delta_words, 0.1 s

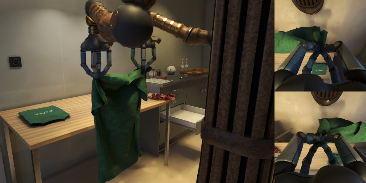R 33 109 1108, -1 100 0, -100 -1 -2, 12, tips 0 -16 174, 12 0 172, -1 15 173, -13 0 172. L -184 123 879, -1 100 0, 2 0 -100, 7, tips 0 14 174, 12 1 173, 0 -13 173, -13 0 173. Base. Camera 1319, 0 22 98, 100 0 0

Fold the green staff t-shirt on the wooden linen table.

R left 1 tipaway 0 close 12t500520486i472500478m501471478r528500479 L left 1 near 1 tipaway 0 close 7t500479485i470499475m500531475r532500475 B486490500
